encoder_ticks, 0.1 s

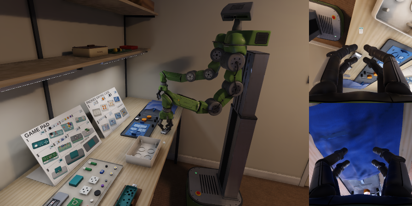R joints 28 16 47 28 144 110 -41, 537 -439 94, -1 0 -100, -92 38 0, 60, tips 18 -38 147, 18 38 147, -18 38 147, -18 -37 147. L joints 13 -12 39 82 68 -139 -123, 461 225 115, 5 -23 -97, 98 21 0, 13, tips 18 15 146, 18 -15 147, -18 -15 146, -18 15 146. Torso joints 805. Base. Camera 399 1378 730, 11 -93 -35, -99 -13 3
2365,2227,2578,2364,3692,3296,1585,60,18,-38,147,18,38,147,-18,38,147,-18,-37,147,2200,1914,2494,2977,2823,464,649,13,18,15,146,18,-15,147,-18,-15,146,-18,15,146,805,0,0,2048

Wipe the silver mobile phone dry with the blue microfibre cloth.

2344,2215,2575,2369,3697,3285,1571,60,18,-38,147,18,38,147,-18,38,147,-18,-38,147,2200,1915,2494,2977,2823,464,649,14,18,14,147,18,-15,147,-18,-15,146,-18,15,146,805,0,0,2048
